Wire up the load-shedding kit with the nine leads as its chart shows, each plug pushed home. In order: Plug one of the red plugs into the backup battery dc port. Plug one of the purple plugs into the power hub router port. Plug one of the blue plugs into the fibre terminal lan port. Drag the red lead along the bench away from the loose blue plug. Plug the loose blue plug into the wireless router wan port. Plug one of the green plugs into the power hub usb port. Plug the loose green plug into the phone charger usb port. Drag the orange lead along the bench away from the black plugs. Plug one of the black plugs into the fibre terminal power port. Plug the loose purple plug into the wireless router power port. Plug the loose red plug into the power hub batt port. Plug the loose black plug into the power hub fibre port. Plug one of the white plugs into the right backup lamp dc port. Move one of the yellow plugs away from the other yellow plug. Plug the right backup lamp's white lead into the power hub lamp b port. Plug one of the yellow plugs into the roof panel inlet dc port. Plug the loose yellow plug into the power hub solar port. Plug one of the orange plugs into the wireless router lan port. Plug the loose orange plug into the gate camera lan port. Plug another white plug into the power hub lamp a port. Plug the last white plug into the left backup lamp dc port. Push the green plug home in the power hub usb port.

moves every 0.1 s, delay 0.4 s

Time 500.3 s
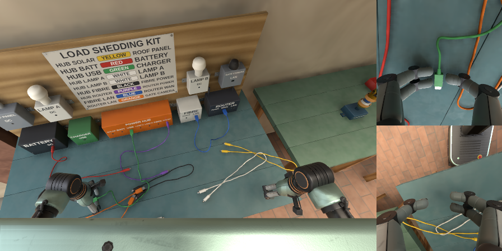C558 R586684288500600500400500500037t500473630i512526631m488526631e602612211 L407704288500600500547500412018t500518627i512483628m488483628e403615215 E500558

Lt500495501i500502501m500502501
Li500504501m500504501
Lt500495500
Lt500497500i500505500m500505500
Lt500498500i500505500m500505500
Lt500498500
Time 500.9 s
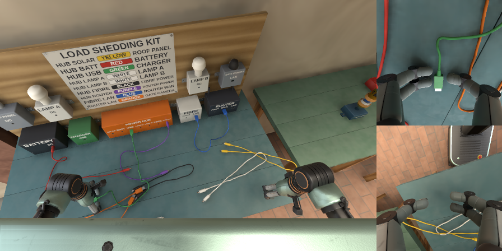C558 R586684288500600500400500500037t500473630i512526631m488526631e601612211 L407704288500600500547500412021t500519629i512481630m488481630e403615215 E500558

Lt500502500i500504500m500499500
Li500504500
Li500504501
Li500504501
Lt500497500i500501500m500502500
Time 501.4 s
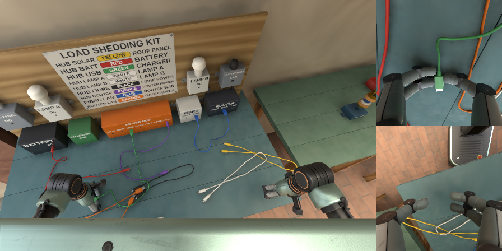C558 R586684288500600500400500500037t500473630i512526631m488526631e601612211 L407704288500600500547500412012t500516629i512488630m488486630e403615215 E500558

Lt500488495i500506496m500508497
Lt500482489i500511492m500513493
Lt500481488i500515491m500516492
L500500498m500516492
L500493498
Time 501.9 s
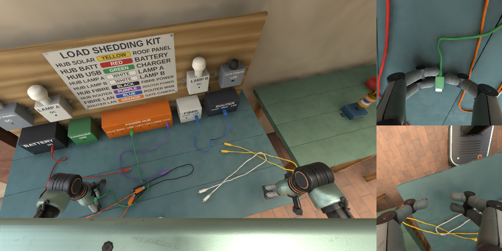C558 R586684288500600500400500500037t500473630i512526631m488526631e602612211 L407704288500600500547500412011t500516629i512492630m488486630e403615215 E500558

L500484499i500515491
L501475500500501499500t500482488m500516491
L503469499499503499500
L507463498496505498500
L511458499495507498500
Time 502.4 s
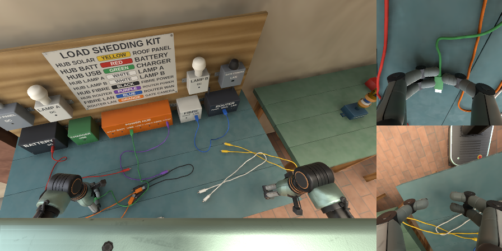C558 R586684288500600500400500500037t500473630i512526631m488526631e602612211 L407703288500600500547500412007t500513628i512492629m488487630e402614214 E500558

L513455499494508498500
L512456499494508497500
L512456499494508497500
L511456500494509498500
L506459507496511499500
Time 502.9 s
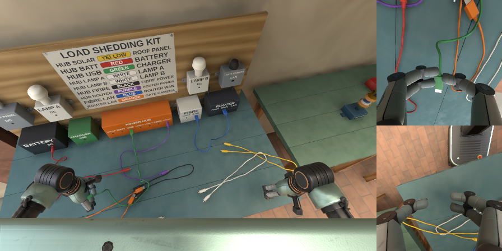C558 R586684288500600500400500500037t500473630i512526631m488526631e602612211 L411684288502600495540494408007t500513628i512492629m488486630e391606216 E500558

L499465515499513499500
L489481525503514500500
L480498531507514501500
L475509534509513501500
L474515533509513501500
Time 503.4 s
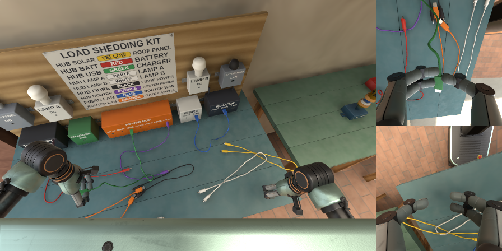C558 R586684288500600500400500500037t500473630i512526631m488526631e602612211 L416662289503599486523486404007t500513628i512492629m488486630e381600226 E500558

L475521531507513500500
L477527528504515500500
L479530525502520499500
L482531522501526500500
L484527519501532500500
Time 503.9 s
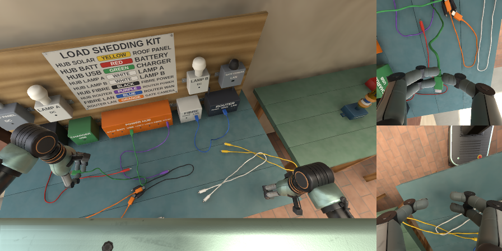C558 R586684288500600500400500500037t500473630i512526631m488526631e602612211 L405663306500600497498498400007t500513628i512492629m488486630e382602232 E500558

L487523516501536500500
L489519513501538500500
L490517511501537500500
L490517513500538501500
L489517517500536501500
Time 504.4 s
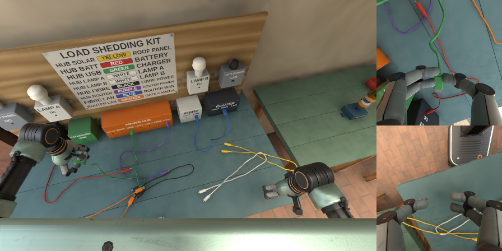C558 R586684288500600500400500500037t500473630i512526631m488526631e602612211 L394679318502600499455500411007t500513628i512492629m488486630e392612240 E500558

L489519524500532500500
L488519528500526500500
L491516528501515501500
L493511524501506501500
L496505513
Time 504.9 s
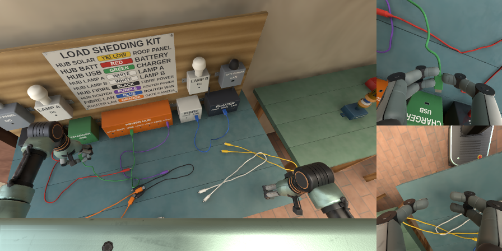C558 R586684288500600500400500500037t500473630i512526631m488526631e602612211 L389689327501600498409500458007t500513628i512492629m488486630e399616252 E500558

L499501504
hold
hold
hold
L500499499
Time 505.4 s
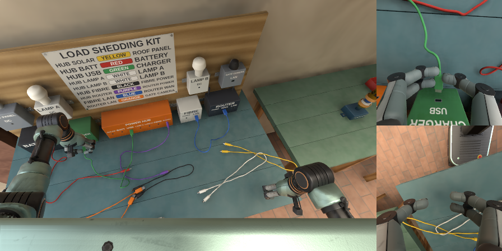C558 R586684287500600500400500500037t500473630i512526631m488526631e602612210 L385695338501600498403500476007t500513628i512492630m488486630e404616264 E500558

hold
hold
hold
hold
hold
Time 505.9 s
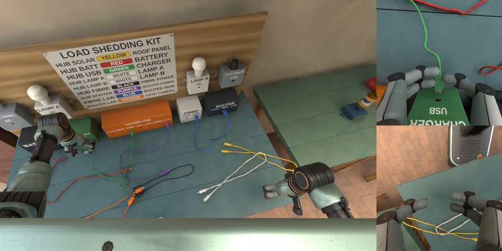C558 R586684288500600500400500500037t500473630i512526631m488526631e602612211 L385695338500600499403500475007t500513628i512492630m488486630e404616265 E500558

hold
L501498499
hold
L500499498
hold
L499499502500501499500
L498498507499501496500
L497498510499501495500
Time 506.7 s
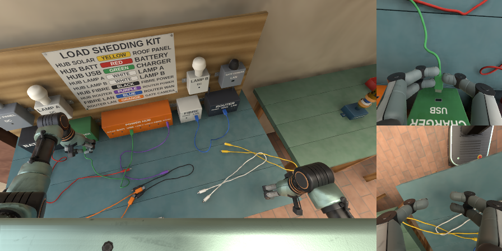C558 R586684288500600500400500500037t500473630i512526631m488526631e602612211 L385695338500600499403500475007t500513628i512492630m488486630e404616264 E500558

L496498510500501496500
L497498508
L498498505
L500500503
L500501502
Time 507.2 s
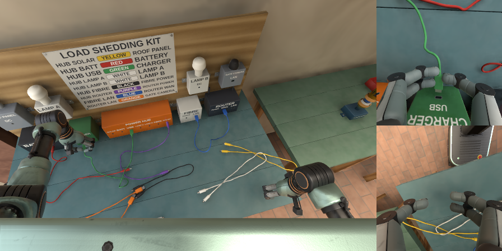C558 R586684288500600500400500500037t500473630i512526631m488526631e602612211 L384695341505600498403505477007t500513628i512492630m488486630e404613270 E500558

L500500503
L499499503
L499498506
L498497509
L497497512
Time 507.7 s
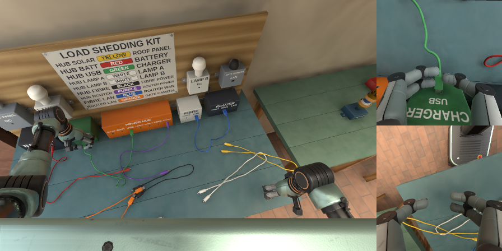C558 R586684288500600500400500500037t500473630i512526631m488526631e602612211 L383695344506600498403506477007t500513628i512492629m488486630e405612274 E500558

L496496516
L496496518
hold
hold
hold
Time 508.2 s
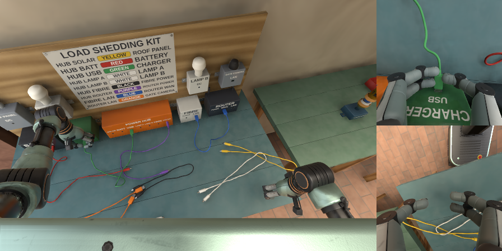C558 R586684288500600501400500500037t500473630i512526631m488526631e601612212 L383696346507600497403506477007t500513628i512492629m488486630e406610280 E500558

hold
L499497505
L501498500501501500500
L501498499
L501497500
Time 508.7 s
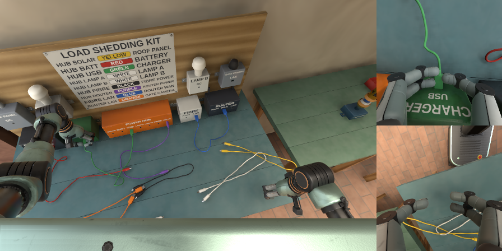C558 R586684288500600501400500500037t500473630i512526631m488526631e601612212 L382695348507600497403506477007t500513628i512492629m488486630e406609282 E500558

hold
L500496501
L499496505
L498496508
L498496512
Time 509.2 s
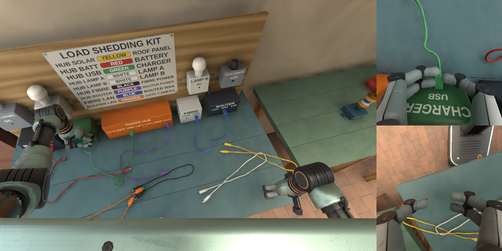C558 R586684288500600500400500500037t500473630i512526631m488526631e602612211 L383695346507600498403506478007t500513628i512492629m488487630e406610277 E500558

L497496515
hold
hold
L497496514
hold
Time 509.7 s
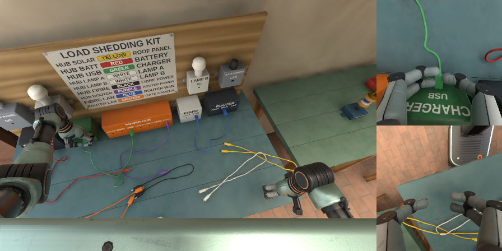C558 R586684288500600501400500500037t500473630i512526631m488526631e601612212 L382695348507600496403506477007t500513628i512492629m488486630e406608282 E500558

hold
L498496509
L499497504
L499499500
L500499497
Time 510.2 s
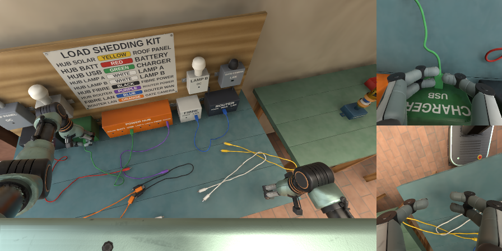C558 R586684289500600501400500500037t500473630i512526631m488526631e601612212 L382695348507600496403506477007t500513628i512492630m488486630e406608283 E500558

L501499497
L501499497
hold
hold
L500499498i500516491m500517491
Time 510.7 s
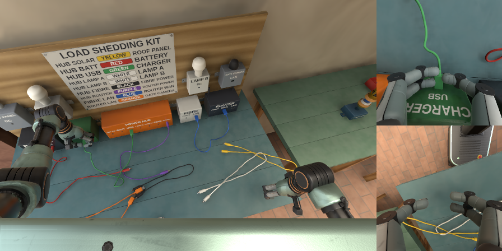C558 R586684288500600500400500500037t500473630i512526631m488526631e602612211 L383695346506600498403506478007t500513628i512492629m488487630e405611276 E500558

Lt500488492i500509494m500512494
L500498498t500500499i500497499m500501498
L500497496t500508502i500488501m500493500
L501489492t500510502i500487501m500492500
L502481487500500501500t500509501i500489501m500493500
L505481475501500502500t500503500i500496501m500497501
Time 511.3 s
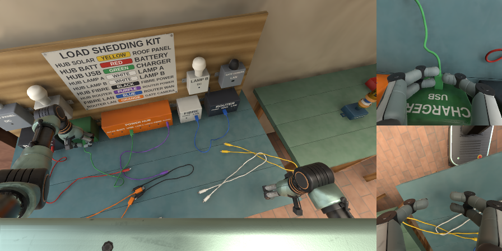C558 R586684287500600500400500500037t500473630i512526631m488526631e602612210 L383695346507600498403506478008t500514628i512491629m488486631e405611276 E500558

L509486464501500503500i500499500m500499500
L513486457501496503500m500501500
L516482455501489503500
L520478456501480502500
L523476461500471501500
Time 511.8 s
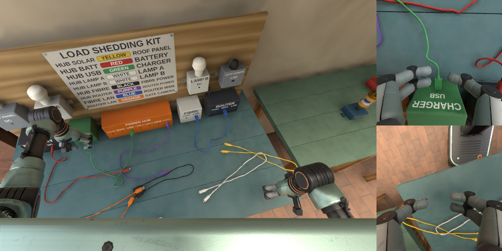C558 R586684287500600500400500500037t500473630i512526631m488526631e602612210 L384688336503600499403503478027t500523630i512479631m488478631e400615261 E500558

L524479463500465500500
L523486466500464499500
L524494466500463499500
L524500466499463499500
L523508467499464499500
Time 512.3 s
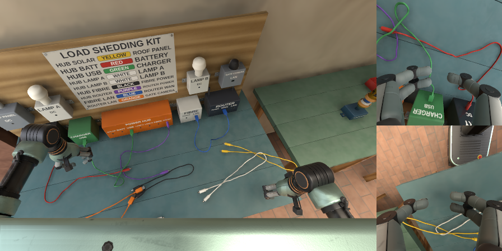C558 R586684288500600500400500500037t500473630i512526631m488526631e602612211 L395678315499600501419500442026t500522630i512479630m488479631e390610236 E500558

L523516467500465499500
L523523466500464500500
L524527466500463500500
L523525467500465500500
L522520468500467500500
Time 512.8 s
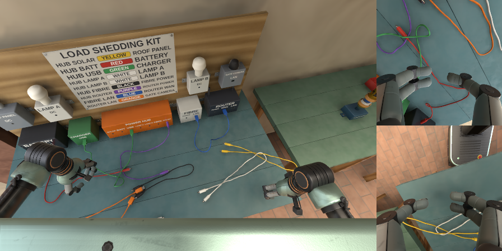C558 R586684288500600500400500500037t500473630i512526631m488526631e602612211 L407680298500600500471500404026t500522630i512479630m488479631e390607221 E500558

L518513474500472500500
L514508480500478500500
L508504488500487500500
hold
hold
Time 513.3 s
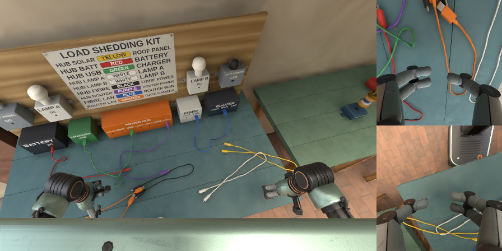C558 R586684288500600500400500500037t500473630i512526631m488526631e601612211 L418692281500600500531500405026t500522630i512479630m488479631e404612206 E500558

hold
hold
hold
hold
hold
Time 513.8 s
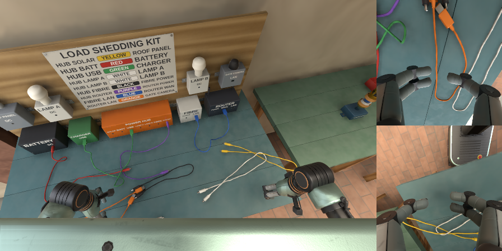C558 R586684288500600500400500500037t500473630i512526631m488526631e602612211 L420693278500600500542500409026t500522630i512479630m488479631e407612203 E500558

hold
L500500501
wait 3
L499508501t500496500i500504500m500504500
L498516503t500495498i500504499m500504499
L498518503t500498500i500503500m500503500
L499516503t500496497i500504498m500504498
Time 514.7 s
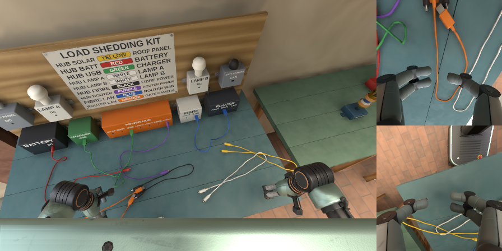C558 R586684288500600500400500500037t500473630i512526631m488526631e602612211 L420693278500600500542500409026t500522630i512479630m488479631e407612204 E500558

L500514501t500489494i500509496m500509495
L500511500t500499500i500501500m500501500
L500510499t500504503i500497502m500497502
L500508500t500506504
L500505500
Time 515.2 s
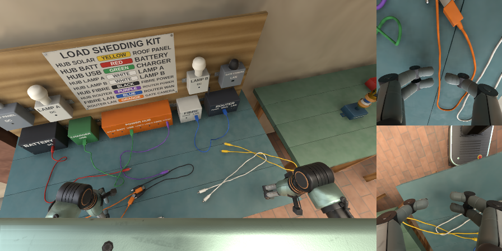C558 R586684288500600500400500500037t500473630i512526631m488526631e602612211 L420701280500600500542500409012t500515626i512486628m488486628e412615206 E500558

L500502500
Lm500498501
Li500498502m500498502
Lt500496501i500502501m500502501
Li500504501m500504501
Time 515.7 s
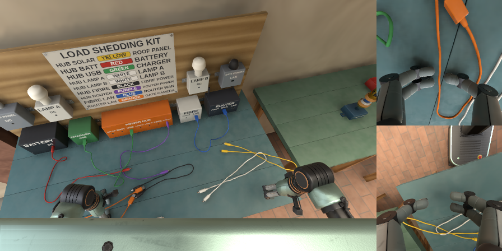C558 R586684288500600500400500500037t500473630i512526631m488526631e601612211 L419704280500600500542500409016t500517628i512484629m488484629e413617207 E500558

Lt500496501
Lt500497501i500504501m500504501
Lt500497501i500504501m500504501
Lt500497501i500504501m500504501
Lt500497500i500504500m500504500
Lt500497500i500505500m500505500
Lt500497500
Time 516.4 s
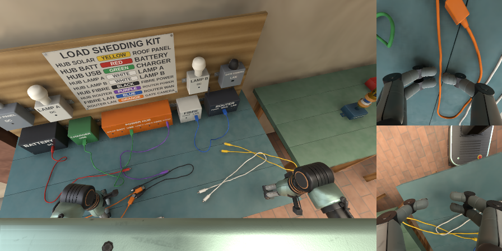C558 R586684288500600500400500500037t500473630i512526631m488526631e601612211 L419704280500600500542500409007t500512629i512488630m488489630e413617207 E500558

Lt500497501i500504501m500504501
Lt500496501i500504501m500504501
Li500505500m500505500
Lt500500499i500503500m500503500
Lt500492495i500507496m500507496
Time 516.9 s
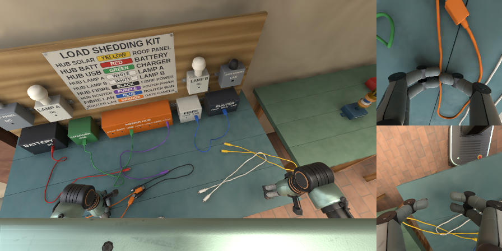C558 R586684288500600500400500500037t500473630i512526631m488526631e601612211 L419704280500600500542500409000t500509629i512494630m488494630e413617207 E500558

Lt500485489i500512492m500512492
Lt500480484i500516488m500516488
L499502498
L498497498i500516489
L496491497
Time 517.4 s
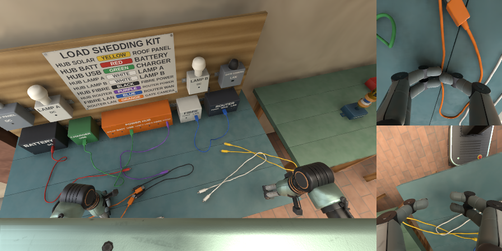C558 R586684288500600500400500500037t500473630i512526631m488526631e601612211 L419704280500600500542500409000t500508630i512496631m488496631e413617207 E500558

L490490493
L483493489
L478497487
L476499488
L475500489500501500500
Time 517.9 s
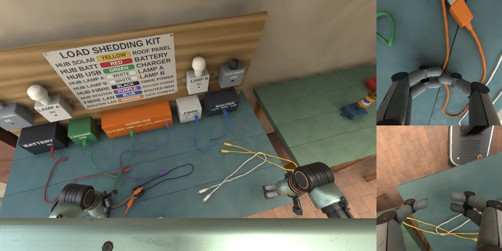C558 R586684288500600500400500500037t500473630i512526631m488526631e602612211 L419702279500600500542500409000t500506629i512496630m488497630e410614205 E500558

L475500490500502500500
L476500491
L475500491500501500500
L475500491500502500500
L476500491
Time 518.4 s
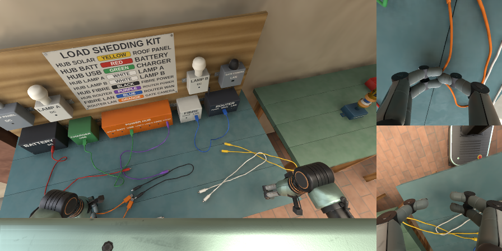C558 R586684288500600500400500500037t500473630i512526631m488526631e602612211 L407701274500600500541500409000t500506629i512497630m488497630e395604205 E500558

L476500491500501500500
L480499493500501500500
L488499495
hold
hold
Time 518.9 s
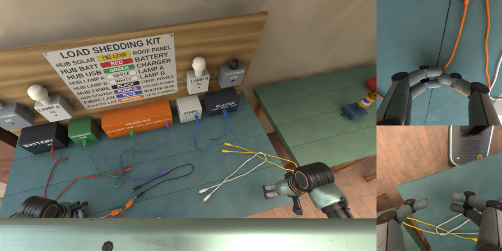C558 R586684288500600500400500500037t500473630i512526631m488526631e602612211 L394701269500600500538500408000t500506629i512497630m488497630e384594207 E500558

hold
hold
hold
L500504500
L500507500
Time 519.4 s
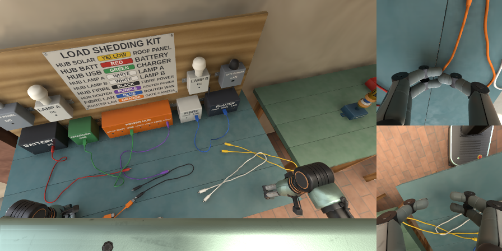C558 R586684288500600500400500500037t500473630i512526631m488526631e602612211 L389701267500600500538500407000t500506629i512497630m488497630e381591208 E500558

L501506500
hold
hold
hold
Lt500485487i500512491m500512491
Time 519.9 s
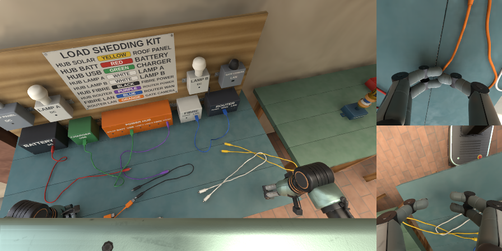C558 R586684288500600500400500500037t500473630i512526631m488526631e602612211 L389703268500600500538500407000t500506629i512497630m488497630e383594207 E500558

Lt500498495i500499497m500498497
Lt500514500i500483500m500482500
Lt500521501i500478501m500480501
Lt500520503i500480502m500480502
Lt500510501i500490501m500489501
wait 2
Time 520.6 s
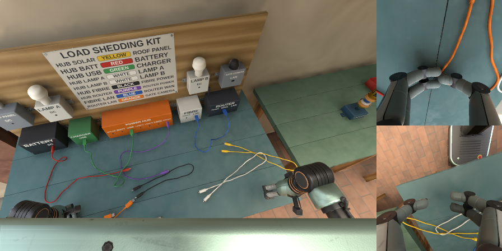C558 R586684288500600500400500500037t500473630i512526631m488526631e602612211 L390704268500600500538500407007t500513628i512488629m488489629e384594207 E500558

hold
hold
hold
hold
hold
hold
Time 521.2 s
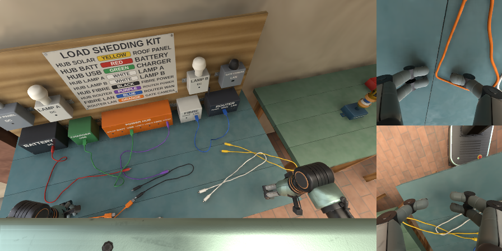C558 R586684288500600500400500500037t500473630i512526631m488526631e602612211 L390704268500600500538500407036t500527630i512474631m488474630e384594207 E500558

L500495499
L500489499
L500484500
L500482500
L500482500
L500483500
L500487500
L501493500
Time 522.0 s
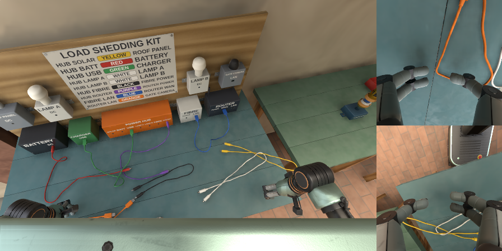C558 R586684288500600500400500500037t500473630i512526631m488526631e602612211 L389698268500600500538500407036t500527630i512474631m488474630e378587209 E500558

hold
hold
hold
hold
L509498504500496500500
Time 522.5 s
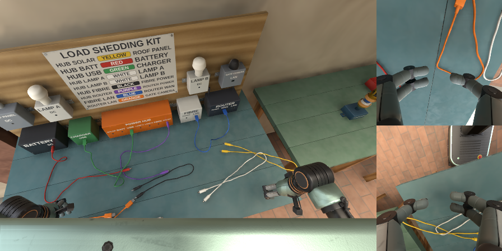C558 R586684288500600500400500500037t500473630i512526631m488526631e602612211 L390693268500600500538500407036t500527630i512474631m488474630e372579213 E500558

L520495509500491500500
L532493515500485500500
L537492517500482500500
L534493515500485500500
L525494511500489500500
L513497506500494500500
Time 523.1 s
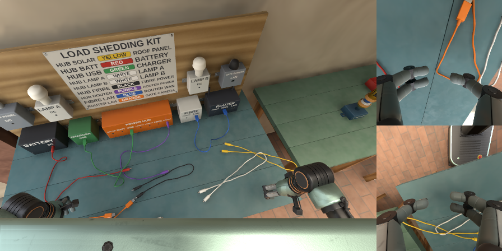C558 R586684288500600500400500500037t500473630i512526631m488526631e602612211 L397691271500600500549500413036t500527630i512474631m488474630e377586210 E500558

hold
hold
hold
B500499499
B502493490
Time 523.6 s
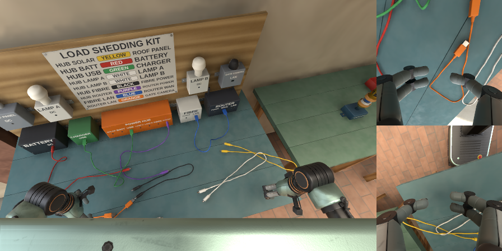C558 R586684288500600500400500500037t500473630i512526631m488526631e601612211 L407689276500600500563500422036t500527630i512474631m488474630e387598207 E500558

B504480473
B506467455
B506458444
B507455441
B507458445
